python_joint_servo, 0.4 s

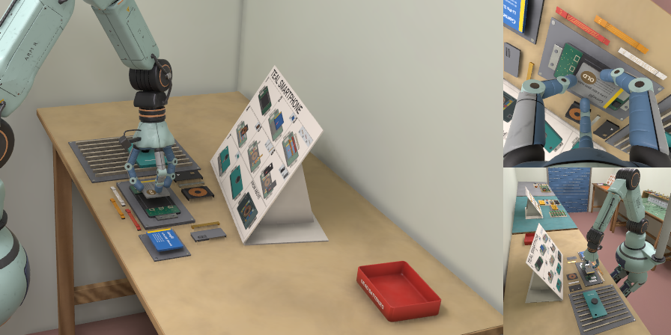R joints -23 21 118 -23 40 -47, 368 113 54, 0 -20 -98, 3 98 -20, 46, tips 0 -26 144, 31 13 146, -31 13 147. Torso joints 240. Base. Camera -189 -1517 907, 40 82 -42, 91 -41 7
arm.servo_j([-0.397, 0.359, 2.063, -0.396, 0.690, -0.824])
arm.gripper.move(0.046)
arm.move_thumb(0.000, -0.026, 0.144)
arm.move_index(0.031, 0.013, 0.146)
arm.move_middle(-0.031, 0.013, 0.147)
torso.move(0.240)
base.move(0.000, 0.000, 0.000)

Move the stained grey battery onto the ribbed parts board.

arm.servo_j([-0.473, 0.387, 2.005, -0.320, 0.763, -0.552])
arm.gripper.move(0.031)
arm.move_index(0.018, 0.010, 0.143)
arm.move_middle(-0.017, 0.010, 0.142)
